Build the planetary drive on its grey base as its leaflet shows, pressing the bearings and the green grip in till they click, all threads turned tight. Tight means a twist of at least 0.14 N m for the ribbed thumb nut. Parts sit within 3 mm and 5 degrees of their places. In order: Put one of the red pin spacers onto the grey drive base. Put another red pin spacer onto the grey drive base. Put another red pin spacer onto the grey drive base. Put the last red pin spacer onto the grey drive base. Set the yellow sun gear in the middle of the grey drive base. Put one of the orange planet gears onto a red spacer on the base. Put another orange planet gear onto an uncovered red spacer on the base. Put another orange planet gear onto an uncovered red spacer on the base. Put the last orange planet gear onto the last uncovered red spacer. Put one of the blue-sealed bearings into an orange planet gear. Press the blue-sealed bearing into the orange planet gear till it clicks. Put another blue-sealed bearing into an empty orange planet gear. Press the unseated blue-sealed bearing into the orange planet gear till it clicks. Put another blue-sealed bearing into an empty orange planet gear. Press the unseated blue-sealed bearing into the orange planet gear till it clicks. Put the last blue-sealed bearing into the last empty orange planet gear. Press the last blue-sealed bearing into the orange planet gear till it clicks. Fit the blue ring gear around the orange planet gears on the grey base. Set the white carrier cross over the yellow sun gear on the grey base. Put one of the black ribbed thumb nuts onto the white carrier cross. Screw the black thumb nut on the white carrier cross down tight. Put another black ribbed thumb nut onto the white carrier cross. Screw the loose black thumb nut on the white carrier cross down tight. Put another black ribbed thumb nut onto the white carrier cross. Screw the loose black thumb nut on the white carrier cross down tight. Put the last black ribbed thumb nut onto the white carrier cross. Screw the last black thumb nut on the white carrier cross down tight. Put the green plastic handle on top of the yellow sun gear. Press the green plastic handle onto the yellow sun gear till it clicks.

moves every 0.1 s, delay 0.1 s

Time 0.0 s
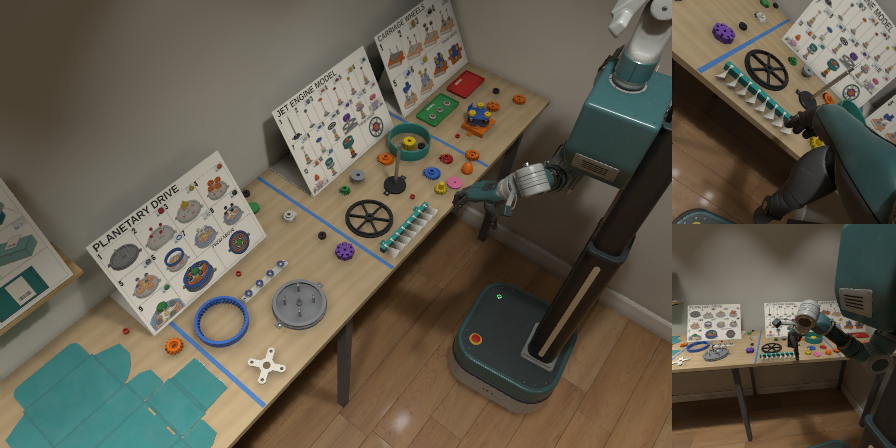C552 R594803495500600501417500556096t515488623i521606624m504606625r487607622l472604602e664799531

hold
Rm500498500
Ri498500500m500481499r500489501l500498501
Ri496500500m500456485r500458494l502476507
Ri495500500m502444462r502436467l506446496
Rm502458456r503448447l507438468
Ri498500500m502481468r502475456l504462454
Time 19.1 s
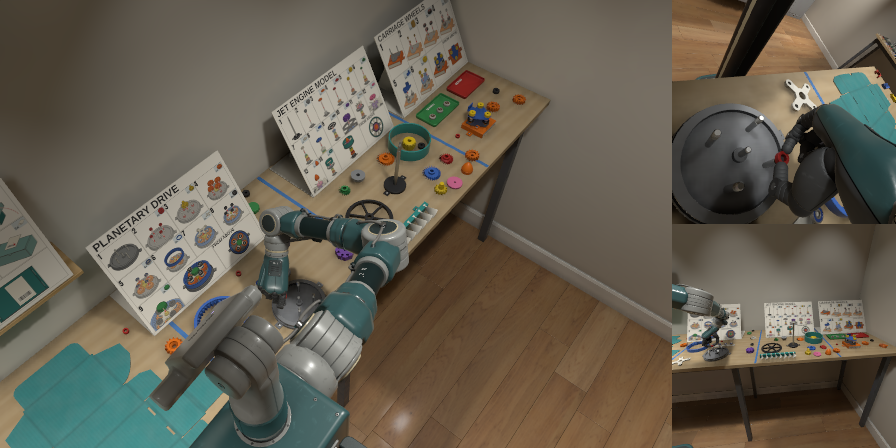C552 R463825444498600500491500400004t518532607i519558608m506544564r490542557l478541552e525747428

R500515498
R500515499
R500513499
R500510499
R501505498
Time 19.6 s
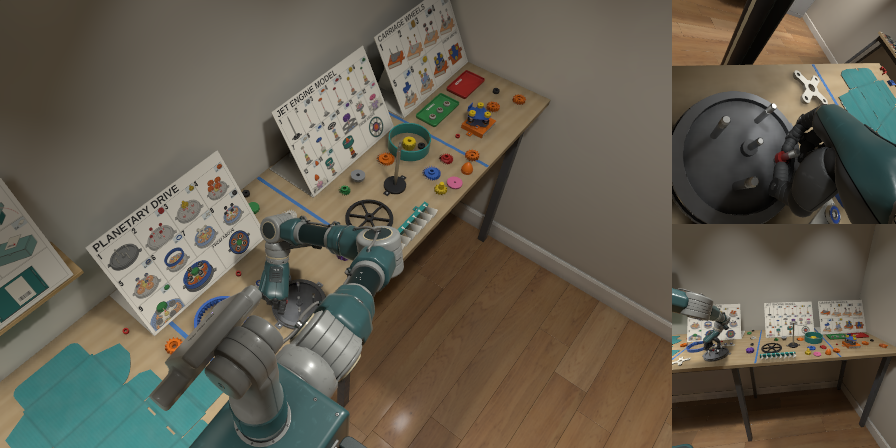C552 R463832444498600500491500400004t518532607i519558608m506544564r490542557l478541552e522752427

hold
Rt499503498
R500499499
Ri500497498
Rt500501500i500499499
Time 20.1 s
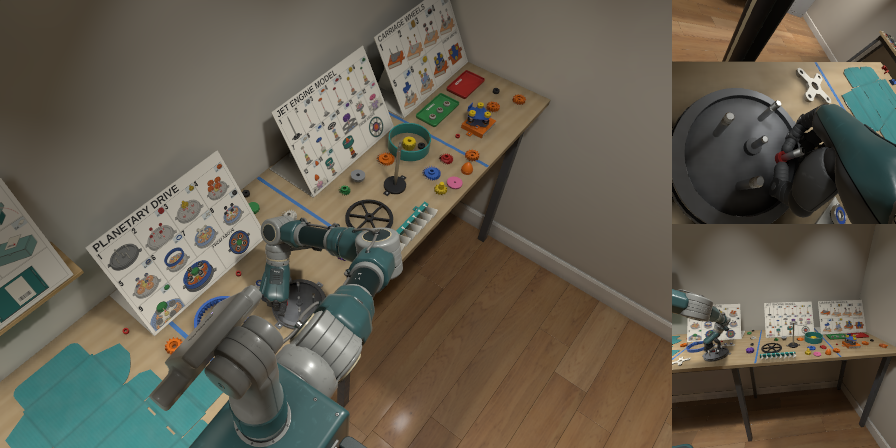C552 R464834444498600500491500400004t518533607i519558608m506544564r490542557l478541552e522752427

Rt501499501i500501500
Rt501498500
Rt500497500i500502500
Rt500497500i500502500
Rt500496500i500503500
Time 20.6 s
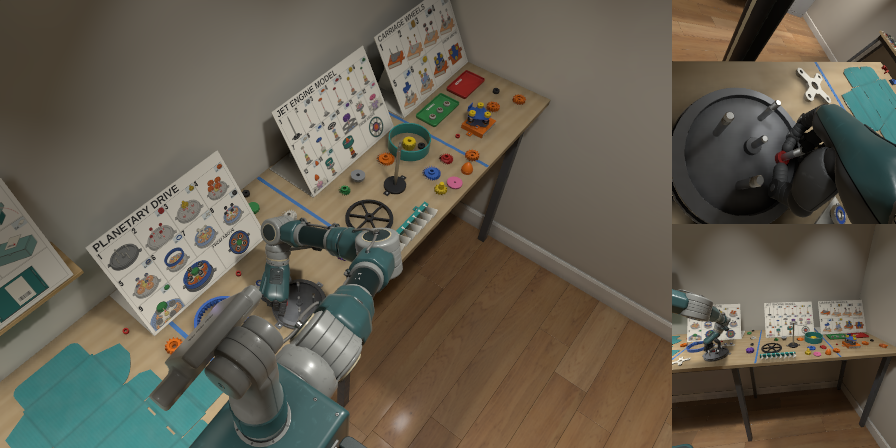C552 R463834444498600500491500400006t518531607i519560608m506544564r490542557l478541552e522752427

Rt500499500i500504500m500499504r500499502l500498502
Ri499503500m500499506l501498503
hold
R500499498i499502500r500500502
R500495498l500500501
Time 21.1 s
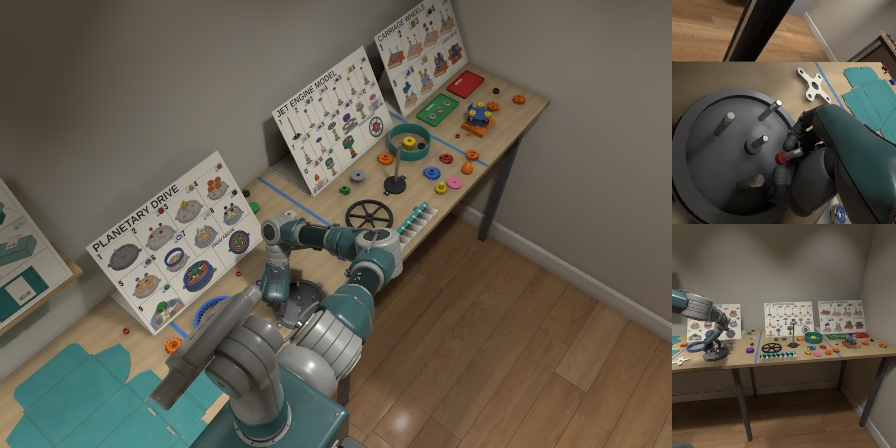C552 R464834444498600500491500400010t518529607i518564608m506543570r490541559l479539554e522752427

R500490498i499502500r500500502l500500501
R500483499i500501500m500500501r500500502l500500502
R500477499i500499500m500500502
R500473499i500499500m500500503r499500502l500500502
R499472500t499497499i500502500m500500503r499500502l500500502
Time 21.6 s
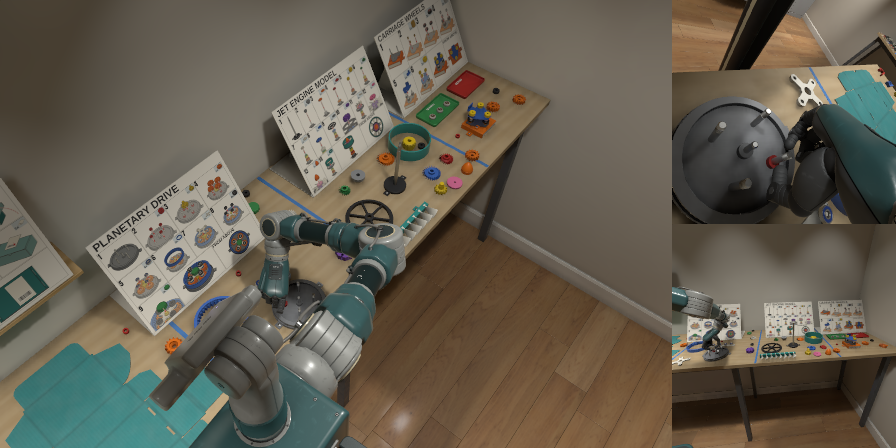C552 R463828444498600500491500400011t518529607i518565608m506543571r491541562l479539556e524749427

R489473507i500503500
R477475517r500500502l500500502
R465483527500503500500e461513508
R459491531500509500500
R468497523500523499500r500499501
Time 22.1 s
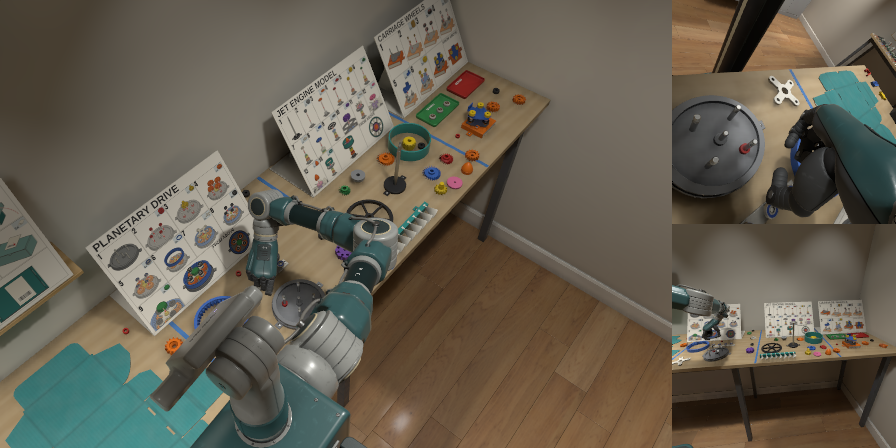C552 R455815451498600500489500401015t517526606i518568608m506543574r490541565l478539559e517749430

R482499512501538499500l501500500
R493500506501545500500
R495500504501547500500
R493501504500548500500e533486495
R491501505500547500500
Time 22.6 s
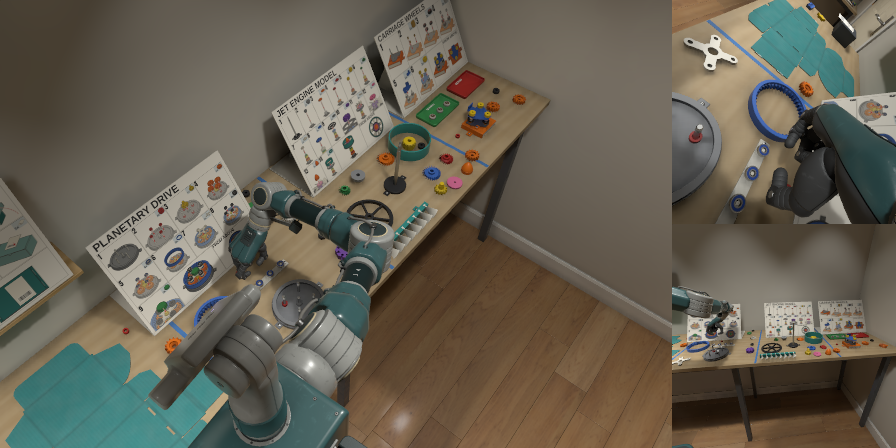C552 R444815459500600501431500427015t517526606i518568608m506543574r490540566l479539559e519749429

R492501505501546500500
R493501504501545500500
R495501503501540500500
R495501502500534501500
R495502501500531501500
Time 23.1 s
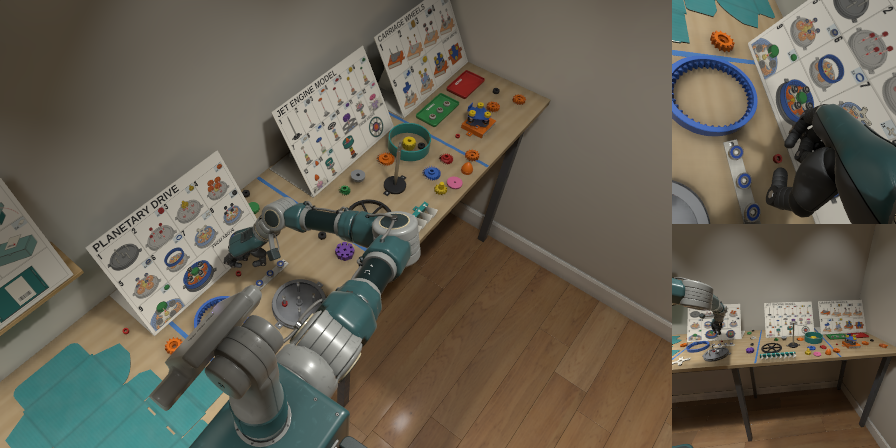C552 R440815463501600501400501494015t517526606i518568608m506543574r490540566l479539559e531740427

R495502501500530500500
R494501501500531500500e501514495
R494501501500532500500e500530490
R495504503501537500500e495542486
R494504505501543500500e486547485
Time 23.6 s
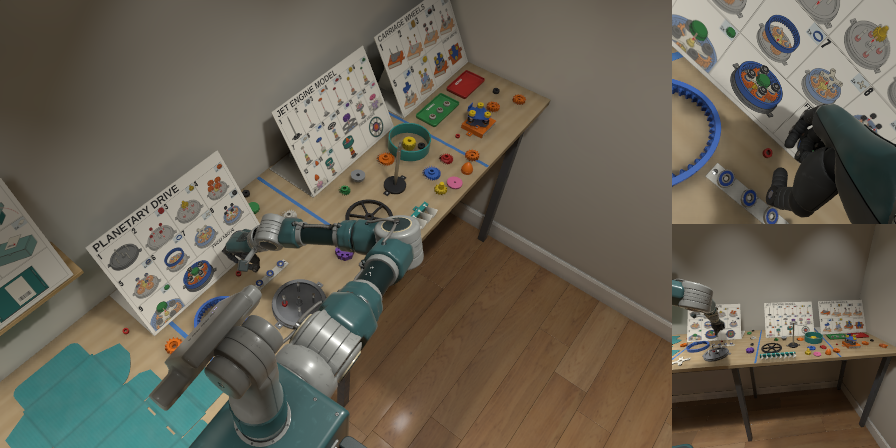C552 R437816464500600500413500549015t517526606i518568608m506543574r490540566l479539559e532744426

R493504505501546500500
R493505505501547500500
R493506504500547499500
R494508503500547499500
R495514502500541499500
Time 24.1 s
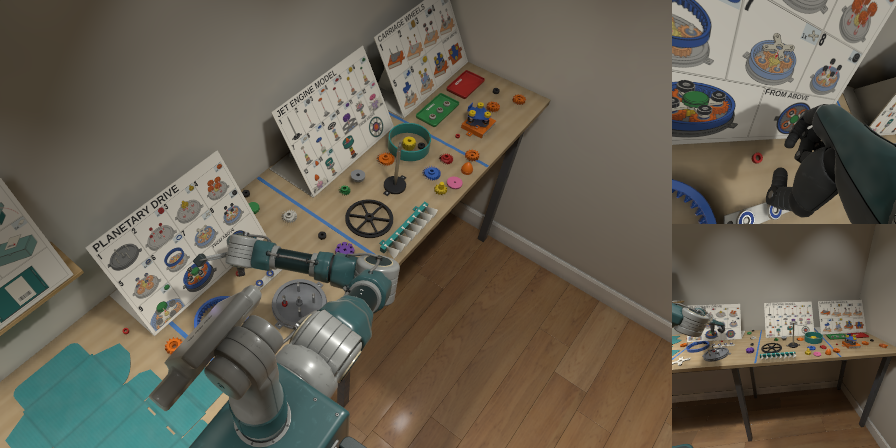C552 R434819468500600500484500599015t517526606i518568608m506543574r490540566l479539559e518768418

R496521501500532499500
R498522500500519499500
R499520499e489505496
R501512498501501500500e497501500
R501504498
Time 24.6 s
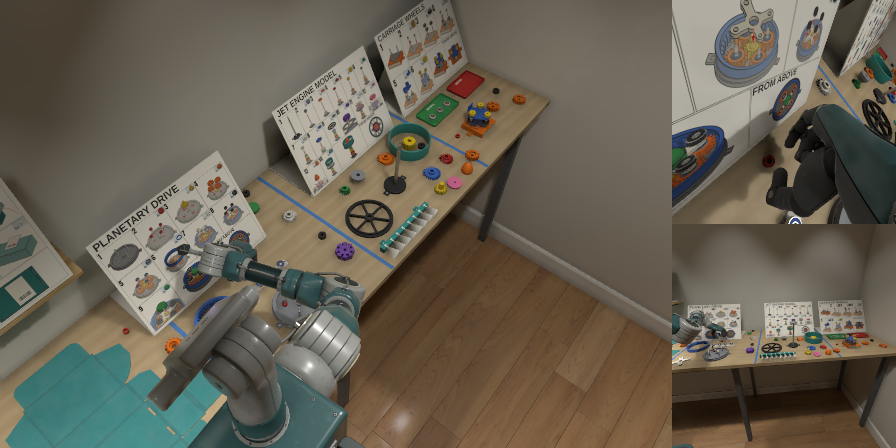C552 R432829469500600500532500595015t517526606i518568608m506543574r490540566l479539559e502778413

R500500498500500500500
hold
hold
R500503499
R500507499
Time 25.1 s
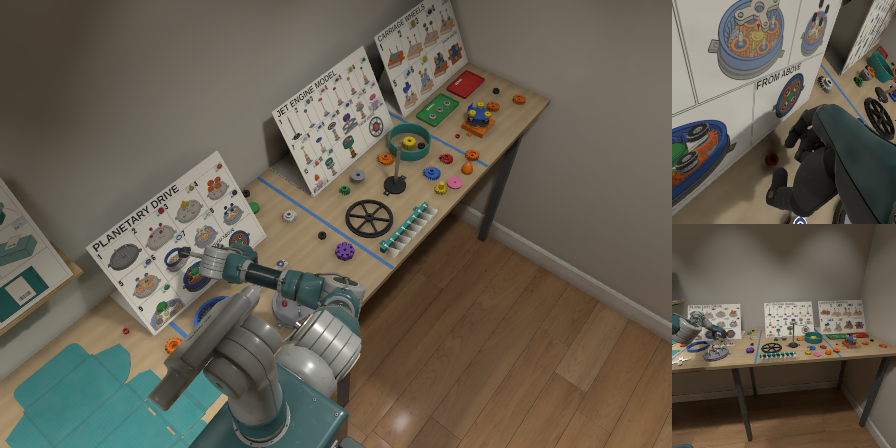C552 R432831469500600500532500595015t517526606i518568608m506543574r490540566l479539559e501779413

R499511499
R499513499
R499511499
R500507499
R501503499
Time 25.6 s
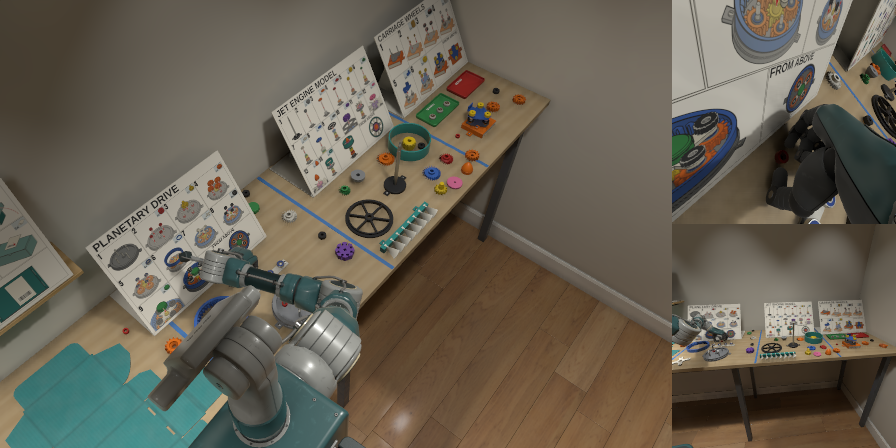C552 R431836469500600500532500595015t517526606i518568608m506543574r490540566l479539559e500780411

hold
R500500498i499501500
Rt500504500i500496500
Rt500505500
hold
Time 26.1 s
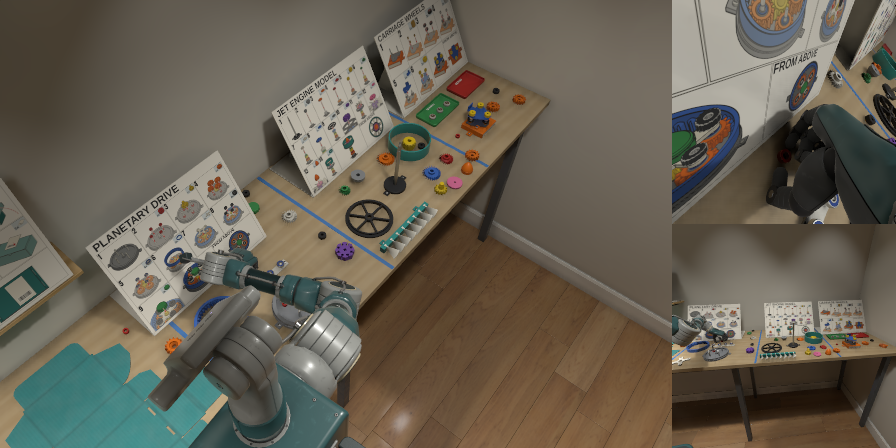C552 R431837469500600500532500595012t517527606i517566607m506543574r490540566l479539559e500780411

Ri500496501
Rt500502500i500496501
Ri500496500
Rt500502500i500495500
Rt500503500
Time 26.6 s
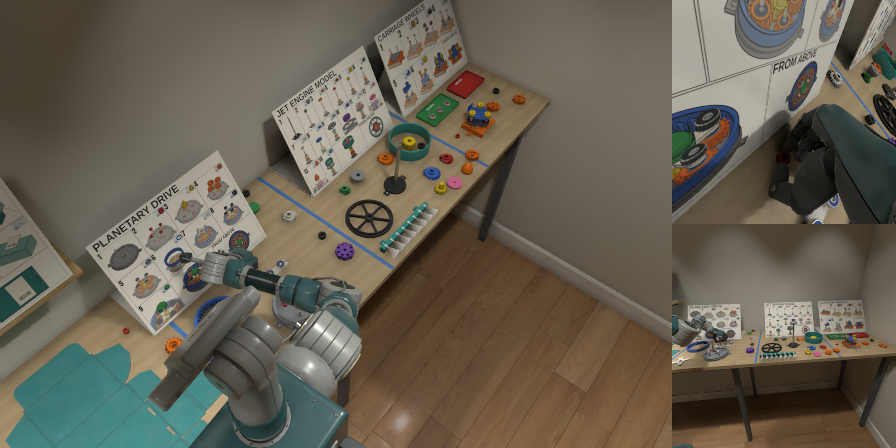C552 R431837469500600500532500595005t517532606i518561608m506543574r490540566l479539559e500780411

Rt500500499i500499499
Rt501502498i501498498m500500497r500500497l500500498
hold
Rt501504499i501497499m500500497r500500497l501500497
Ri500497500m500500497r500500497
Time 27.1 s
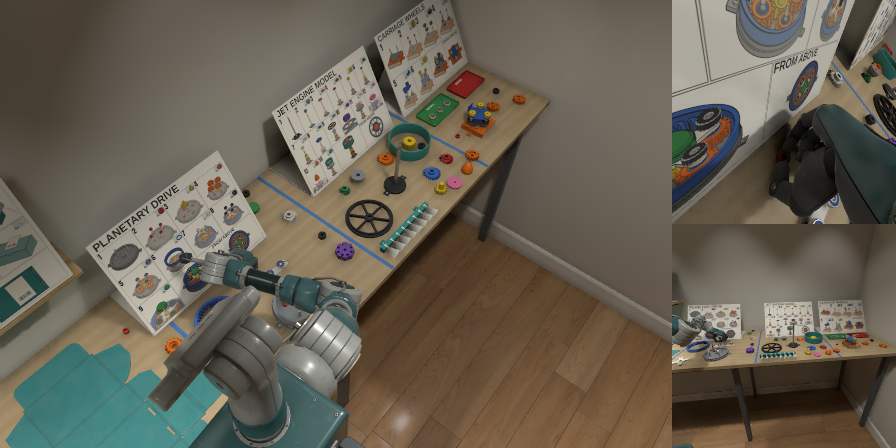C552 R431837469500600500532500595003t518533605i519560607m506543571r490540563l479539558e500780411

Rm500500497l501501498
Ri500496499m500500497r500500497l500500498
R501499499m500500497l500500498
R501496499
R501491499m500501498r500501498l500501498
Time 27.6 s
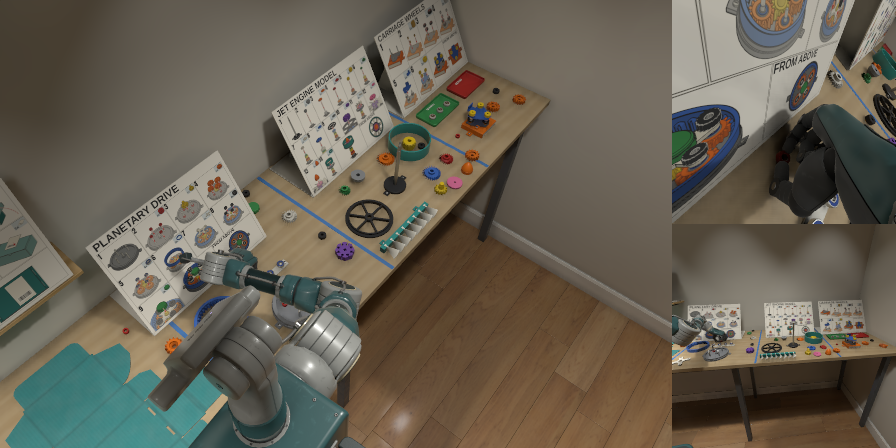C552 R431837469500600500532500595003t518533606i518559607m506543567r490540560l479539554e500780411

R500487499
R500483499
R500478499
R503473497m500500499r500501499l500501499
R511466494
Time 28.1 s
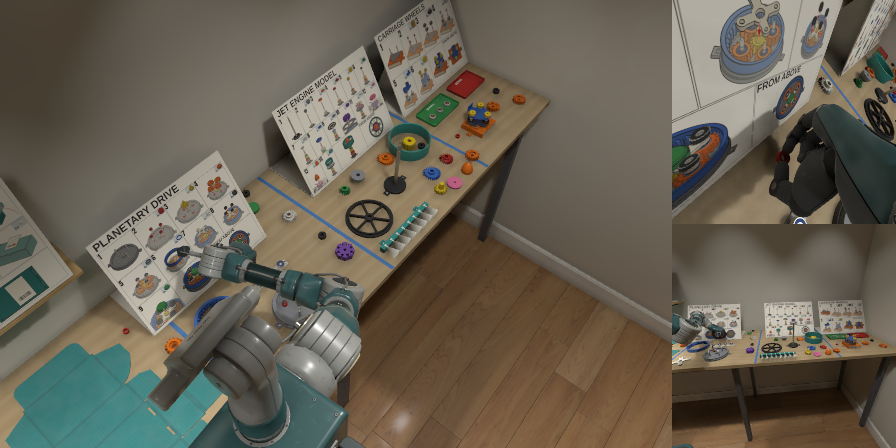C552 R431830469500600500532500595004t518533606i518559608m506544565r490541558l479540553e501779413

R524465488500499500500e528487508
R541472481e547483504
R553482475500498500500
R559490473
R558496473499499499500
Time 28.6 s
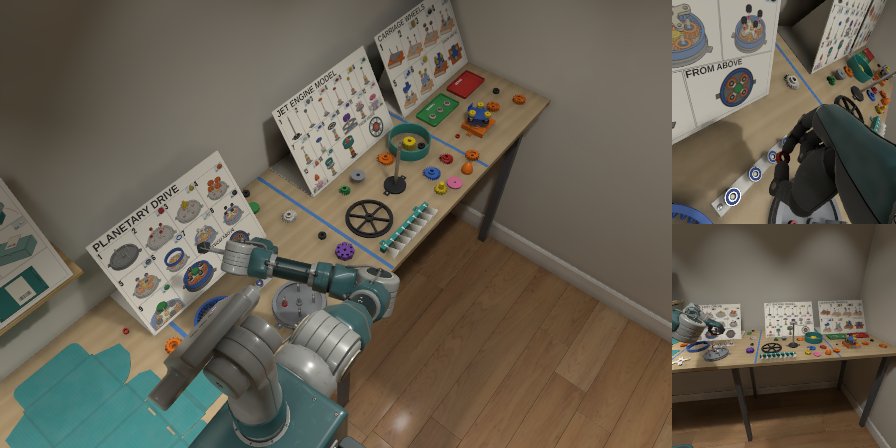C552 R450815460500600501530499595004t518533606i518559608m506544565r490542557l478541552e520772414

R553500475499499499500e555460494
R547502477500498500500e549461490
R545505478e544472480
R545510478e540482470
R534513484
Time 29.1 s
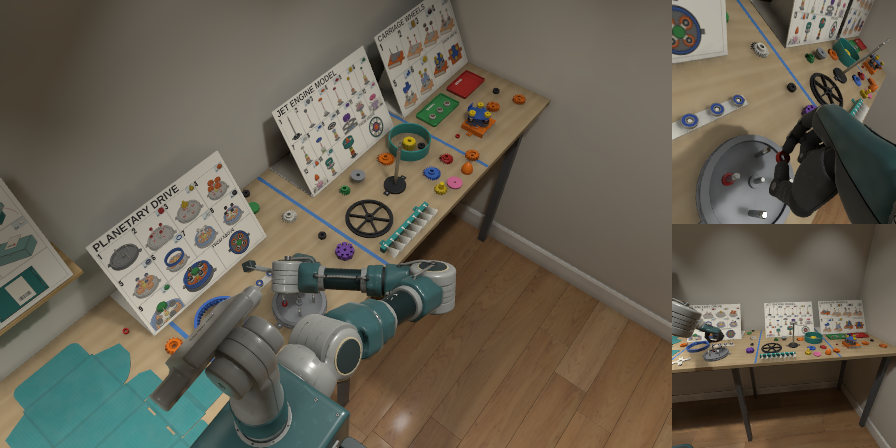C552 R477816448499600501527500596004t518533606i518559608m506544565r490542557l478541552e549755407

R518516491500500499500
R506513497
hold
hold
hold
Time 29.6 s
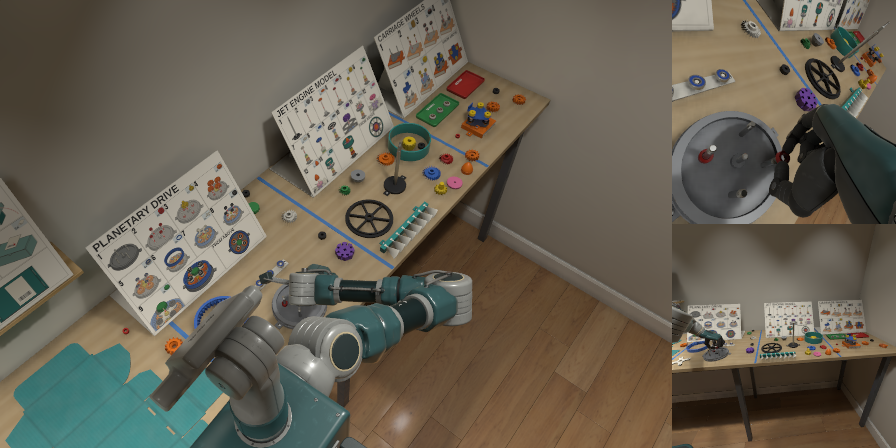C552 R484821445500600500527500596004t518533606i518559608m506544565r490542557l478541552e556753399

R501503499499500499500
R501506500498500499500
R500505500
hold
R500500499
